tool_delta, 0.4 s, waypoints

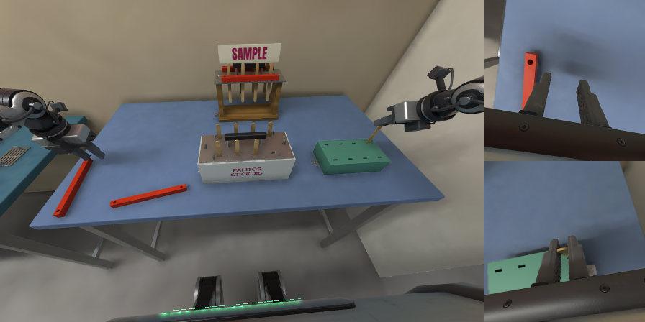R 441 310 419, -4 78 63, 100 0 7, 11. L -488 393 354, -2 99 17, 99 0 13, 36. Base. Head -4 50. Camera 444, 0 76 64, 100 0 0

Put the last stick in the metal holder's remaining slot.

R527500466500500500489 B500500500
